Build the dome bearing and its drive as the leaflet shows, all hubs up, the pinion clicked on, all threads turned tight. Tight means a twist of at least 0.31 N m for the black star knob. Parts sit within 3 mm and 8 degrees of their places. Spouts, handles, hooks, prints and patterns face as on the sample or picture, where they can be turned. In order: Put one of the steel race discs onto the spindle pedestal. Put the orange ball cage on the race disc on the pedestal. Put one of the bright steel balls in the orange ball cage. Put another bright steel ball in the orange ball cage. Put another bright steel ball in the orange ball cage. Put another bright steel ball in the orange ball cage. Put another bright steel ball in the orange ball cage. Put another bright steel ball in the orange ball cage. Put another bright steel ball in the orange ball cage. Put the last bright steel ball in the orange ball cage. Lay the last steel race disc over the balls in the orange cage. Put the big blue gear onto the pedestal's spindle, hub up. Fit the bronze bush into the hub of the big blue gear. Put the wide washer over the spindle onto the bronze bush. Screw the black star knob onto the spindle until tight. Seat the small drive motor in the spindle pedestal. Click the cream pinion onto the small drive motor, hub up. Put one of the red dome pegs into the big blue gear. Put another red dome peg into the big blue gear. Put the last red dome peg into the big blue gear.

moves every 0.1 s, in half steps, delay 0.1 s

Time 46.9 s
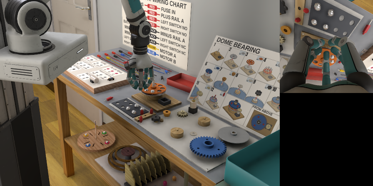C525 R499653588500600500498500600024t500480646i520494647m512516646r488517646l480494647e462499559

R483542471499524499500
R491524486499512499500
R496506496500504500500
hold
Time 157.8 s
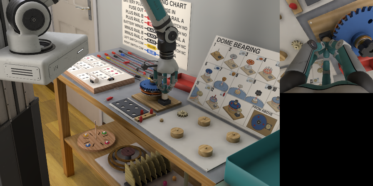C525 R528657591500600503559498580008t500488646i510496645m507509646r493510646l489496646e475512558

Ri505499501m503503501l499500500
hold
Rt500501500i504499502l501500500
R494496500
R494494500497500500500
R497486500i504499502
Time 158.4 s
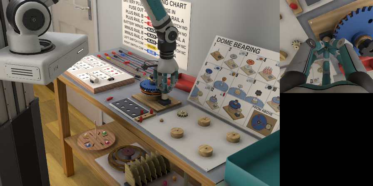C525 R528656591500600503559498580011t500486646i513495644m508511645r492511646l488496646e475512558

R497472500497500500500
R504462490499508499500t500496500i505499501m503504501r498503500l496499500
R517464469499526499500t500493501i505498501m503505501r496506501l493498501
R533478449500544500500t500493500i504499500m502504500l493498501
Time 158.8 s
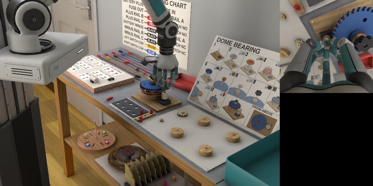C525 R528651591500600500561500579013t500486646i517494646m510513646r492511645l487495646e473509557

R547500429500558500500t500496500i501500500
R554518419500564500500
R552528421500564500500r499501500
R543532434500556500500
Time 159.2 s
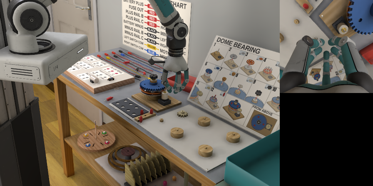C525 R538651577500600500588500548025t500479647i520494646m512517646r488516647l481493647e478510549

R526534459499542499500
R510528480499526499500
R501514493500512500500
hold
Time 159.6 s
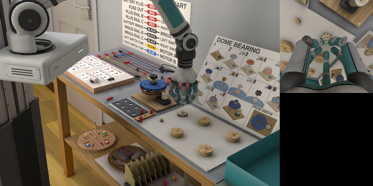C525 R545658567500600500599500517026t500479647i520494646m512517646r488517646l481493647e484516545

hold
R499520499
R499544499
R499546499
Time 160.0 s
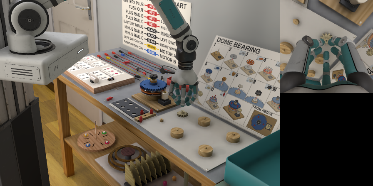C525 R545661566499600500599501515026t500479647i520494646m512517646r488517646l481493647e485518545

R499534499t500502500i499500500m499499500r501499500l502501500
R499518499500500497500t500505500i496501500m497496500r503496500l505502500
R499506499t500505500
R496500499t500505500i496501500m497496500r503496500l505502500
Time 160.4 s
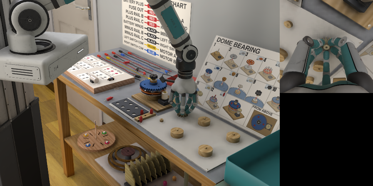C525 R545669566500600500599500516022t500481647i519494646m511516647r488516647l482494647e488524546

Rt500505500i495502500m497496500r503496500l505502500
Rt500505500m497496500r503496500l505502500
Rt500500499i495502500m500500499r500499500l501500500
Rt500504498i496501498m496495497r503495497l506502497
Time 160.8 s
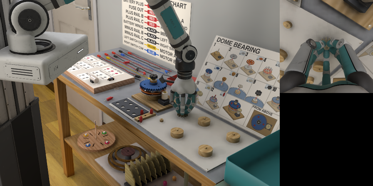C525 R545669566500600500599500516014t500486648i514495647m509513648r491512648l487496648e488524546

Rt500509495i489503493m492489492r508489492l512504492
Rt500514492i483505488m489484488r511485488l519506487
Rt500514492i483506488m489483488r511484488
R499496499
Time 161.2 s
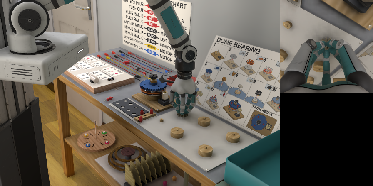C525 R545669566500600500599500516011t500487647i513496646m508512646r492511646l488496647e488524546

R499488499m490484489
R497478500i483505489l517507489
R491464508500504500500
R484450518500508500500
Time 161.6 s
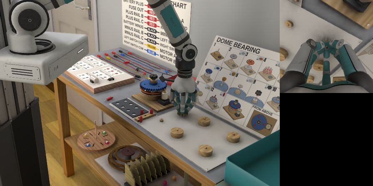C525 R545667567500600500599500516011t500487646i513496646m508512646r493511646l489496646e487522546

R471446536500510500500
R460444553500514500500
R455446562500516500500
R454450563500514500500
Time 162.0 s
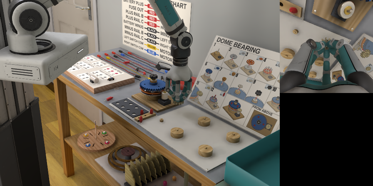C525 R539656574501600500600499507011t500487646i513496646m508512646r493511646l489496646e481513549

R454456561501514501500
R458464556501512501500m491483489r509485490
R468488541500510500500
R480508525500508500500
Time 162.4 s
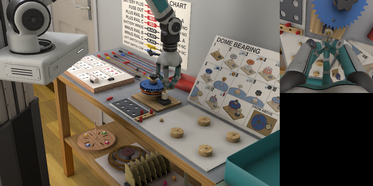C525 R530647588500600500600500497011t500487646i513496646m508512646r493511646l489496646e472506554

R491510510
hold
hold
hold
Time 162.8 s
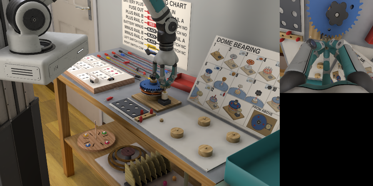C525 R528648592500600500600500493011t500487646i513496646m508511647r493511646l489496646e472507557

hold
R497500497500494500500l516508490
R497504497500490500500
R497506500500492500500
R497508500
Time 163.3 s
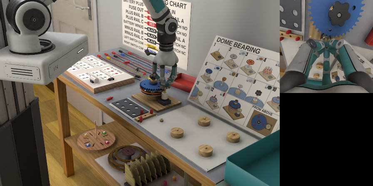C525 R527649591500600500600500497011t500487646i513496646m508511647r493511646l489496646e472508557

R499508499t500509495i488504493m494487493r505489494l511506493
R499508499
R497508497m494487492r505488493
R497510497l511505493
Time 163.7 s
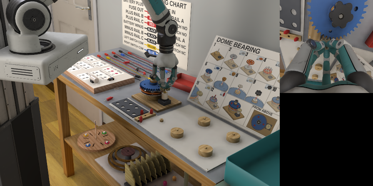C525 R528651592500600500600500499012t500487647i513496646m509512647r492512647l488497647e473509557

R499508499
hold
hold
R497508500t500511494i486505492m492486491r507487492l514505492
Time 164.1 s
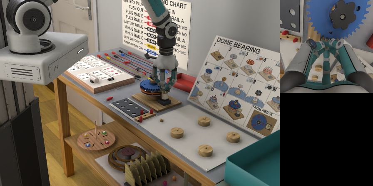C525 R528653592500600500600500499012t500487647i513495646m508511647r492511647l488497647e474510558

R497516500i486505491r507487491l514505491
R496522499t500512493i485506490m489486489r510486489l517505489
R499528499t500513492i483506489m489484488r511485488l518505488
R499528499
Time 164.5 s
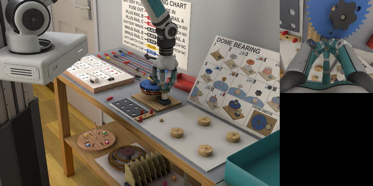C525 R527654592501600500600499499011t500487646i512495646m508511646r492511646l488497646e474511558

hold
Rm489485489r510485489
hold
R499526499t500510495i487505492m492488492r508488492l514504492
R499512499t500503499i496502498m497496498r503496498l505502498
R499498499t500499500i501500500m501500500r500501500l499500500
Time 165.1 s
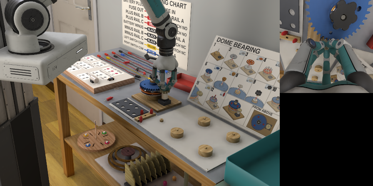C525 R528654592500600500600500499011t500487646i512495646m508511646r493511646l488496646e474511558

R497494497
Rt500499499m500500499r500500499
R497494497i501500499m500500499r500500499l500500499
Rt500497499i502499499m501502499r498502499l498499499
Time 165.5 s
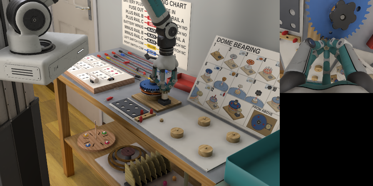C525 R528653592500600500600500499015t500484646i514495646m509513646r492513646l486496647e474511558

R497494500t500497500i503499500m502503500l497499500
R497490500t500498500m502502500r498502500l497499500
R499472499t500499501l497499501
R497454497i502500501m501501501r499501501
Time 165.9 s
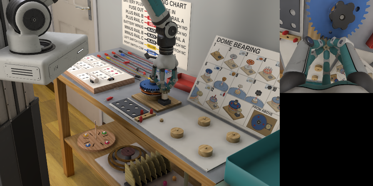C525 R528652592500600500600500499020t500482646i517494646m510515646r490515645l484495646e473510558

R497446497r499501501
R497450497
R499468499
Rt500499500
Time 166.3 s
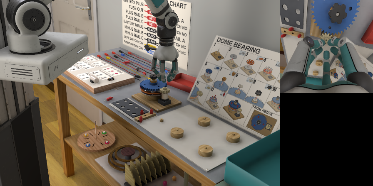C525 R527642592500600500600500499022t500481647i518494647m511516647r489516646l482494647e469503555

hold
hold
Ri501500500r499500500l499500500
Rt500490504i513496505m506508503r493508504l487496505
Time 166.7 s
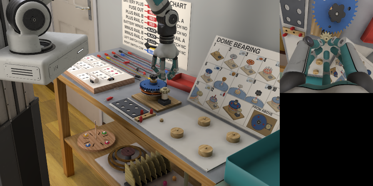C525 R528641592500600500600500499023t500480647i518494647m511516647r489516646l482494647e469503555

Rt500467507i546485506m519526506r480527507l454485506
Rt500446504i567478498m531543504r469543504l433478498
Rt500446497i574476481m533545498r468544498l426476481
Rt500462493i549484480m524533493r476533493l451484480
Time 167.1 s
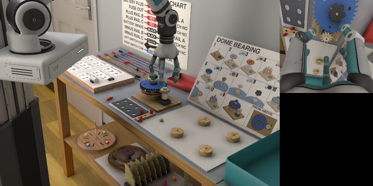C525 R528641592500600500600500499105t500437654i571477652m534548654r465548654l429477652e469503555

Rt500481494i525492485l475492485
Rt500493497i511496491l488496491
Ri508497493l492497493
R497496497t500506500i506498495m500499500r500500499
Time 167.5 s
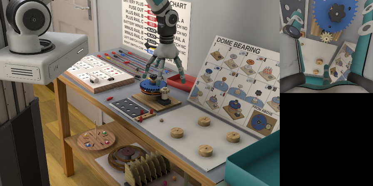C525 R528641592500600500600500499158t500410647i608465633m552572647r448572647l391465633e469503555

R494488495t500510500m497496500r503497500
R489482488t500512500m495493500r505494500
R481486473t500510500m494492500r506492500
R474496460500498500500t500507500m494492500r506492500
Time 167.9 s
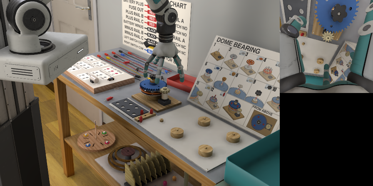C525 R526639590500600500600500499146t500422647i613463629m548566647r452567647l388463629e467501554

R466508451t500505500m494492500r506492500
R463516445500498500500t500504500m494491500r506491500
R463522443t500505500m493491500r506491500
R463522443500498500500t500506500m493491500r506491500
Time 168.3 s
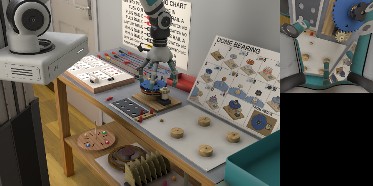C525 R519641579500600500600500500124t500429647i613463629m541556647r459556647l388463629e465497550

R463522443500498500500t500507500m493491500r506491500
R461522444500498500500t500507500m494491500r507491500
R461522444500498500500t500507500m494491500r507491500
R463522443500498500500t500508500m493491500r507491500
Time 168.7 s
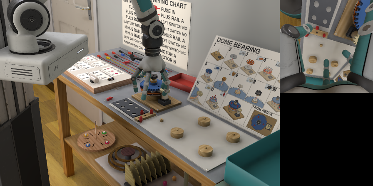C525 R511647567500600500600500502100t500437647i613463629m533545647r467546647l388463629e465495545

R463522443500498500500t500508500m493491500r507491500
R464524447t500508500m493490500r507491500
R471528455499498501500t500509500m493490500r507490500
R475530465t500510500m493490500r507490500
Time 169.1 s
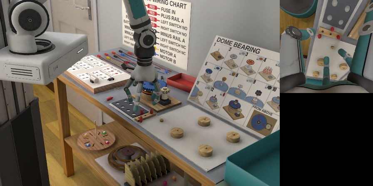C525 R504652555500600501600500503075t500447647i613463629m524534647r475535647l388463629e467495541

R485528478500498500500t500511500m493491500r507490500
R491522489t500511499m493491499r507490499
R496512496t500511499m493490499r507491499
Rt500511500m494491500r507491500
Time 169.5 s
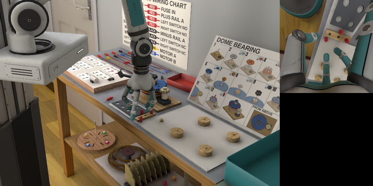C525 R501658551500600500600500504047t500461647i613463629m516523647r484523647l388463629e471498540

Rt500511500m497496500r503496500
Rt500511500m498497500r503496500
Rt500511500
Rt500501499m498497499r502497499
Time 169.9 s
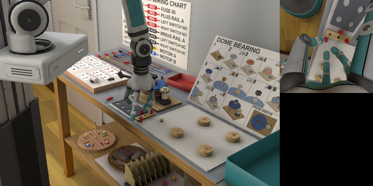C525 R501658551500600500600500504027t500475647i613463629m512516647r488517647l388463629e471499540

Rt500504497i498501502m496494497r504494497l502501503
R497502497t500503500i500501500m500499500r500499500l499500500
R497522497t500503499m499499499r501499499l500500501
R496542499t500505498i497501502m498497498r502497498l503501503
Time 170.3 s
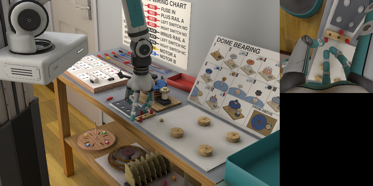C525 R501659551500600500600500504019t500480646i612464630m510513646r491513646l387463629e472499540

R496544499t500499501i501499499m501502501r499502501l500500499
R499536499t500501502m501501502r499501502
R499520499m499499502r501499502
R497506497t500504501r502497501
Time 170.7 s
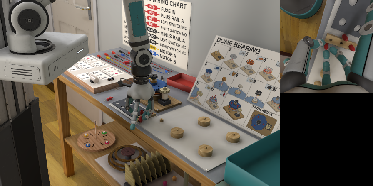C525 R501669551500600500600500504019t500482646i613463629m510513646r490514647l390464632e478506542

Rt500505500m497496500r503495500
Rt500505500m497496500r503495500
Rt500505500m497496500r504495500
Rt500502499m499498499r502498498
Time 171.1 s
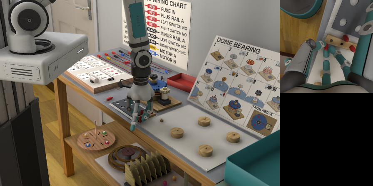C525 R501669551500600500600500504010t500486647i613463629m508510648r493510648l391465633e478507542

Rt500505497i498501502m497496497r503496496l497499497
Rt500508494i495502504m495494494r505494494l501500500
Rt500509494i494502505r505493495l504501503
Ri494502505l505502504
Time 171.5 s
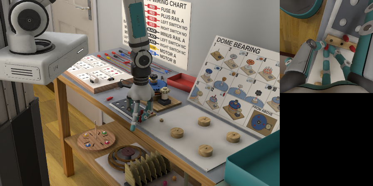C525 R501669551500600500600500504008t500487646i610464632m507509646r493509647l394465635e478507542

Rt500508496i494502505l503501502
R497490500i494502505l501501501
R497478500i494502504
R497466497i494502504l499500499
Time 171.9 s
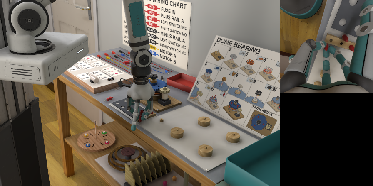C525 R501668551500600500600500504008t500487646i603467638m507509646r493509647l401468641e478507542

R499460499i494502504
R502452513i493502504
R507446531
R514448556i496501502m495495497
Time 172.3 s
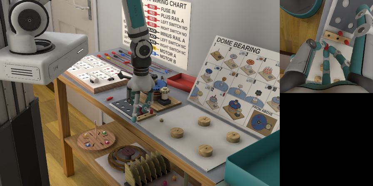C525 R502658553500600500600500504008t500487646i595469642m507509646r493509647l404469643e472500541

R520452577i496501502
R522454587
R523454588500500500500i497501501
R523454588
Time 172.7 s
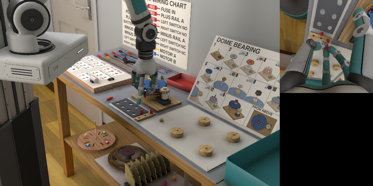C525 R507648570500600500600500504008t500487646i591470644m507509646r493509647l405469643e465495546

R523456588
R523456588
R523456588
R523456588
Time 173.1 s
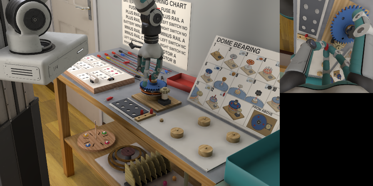C525 R512638590500600500600500504008t500487646i589471645m507509646r493509647l405469643e461495553

R523460588
R523480588
R522506584
R515542562
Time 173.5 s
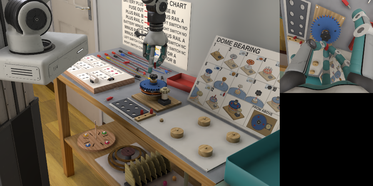C525 R518633610500600500600500504008t500487646i589471645m507509646r493509647l405469643e461499560

R508570534
R503570511501502499500
R500550500
R497524497
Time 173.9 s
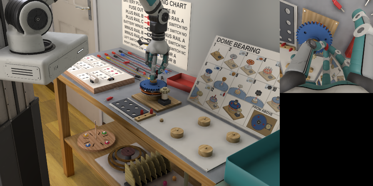C525 R520646617500600499600500503008t500487646i589471645m507509646r493509647l405469643e466510568

hold
hold
hold
R497500497
R494504497
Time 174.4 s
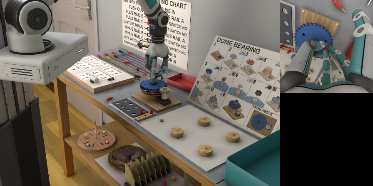C525 R520648617500600500600500503008t500487646i589471645m507509646r493509647l405469643e467512569

R494506497
R497508497
R499510499m494495496r506494496
R499510499
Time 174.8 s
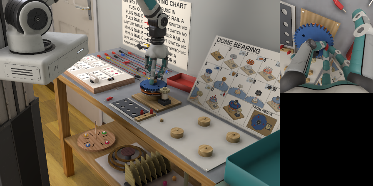C525 R520650616500600500600500503008t500487646i589471645m507509646r493509647l405469643e467513569

R499508499
R497506497
hold
hold
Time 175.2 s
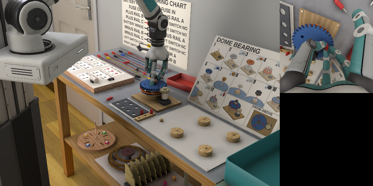C525 R520652617500600500600500503008t500487646i589471645m507509646r493509647l405469643e468514570

hold
R497504500t500511494i501500500m493492495r507492494l495498496
Rt500518488i503499499m489486489r511486489l494498496
R497508497t500524483i502500499m486482485r515481484
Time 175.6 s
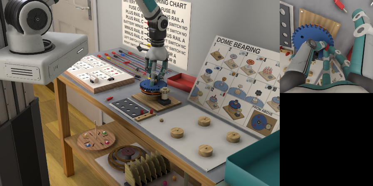C525 R520652617500600500600500503008t500487646i590471645m507509647r493509647l405469643e468514570

R497514497i500501500m486482484l496498497
R497516497i498501501
R497516497
Rm486482485
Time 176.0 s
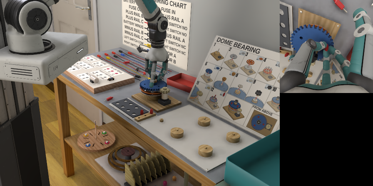C525 R520653617500600500600500503006t500488645i591471644m506509646r494509646l403468642e468515570

R497512497
hold
hold
R496502496t500512493m493491493r508490493l498500499
R496494496t500499500m500499500r500499500l499500500
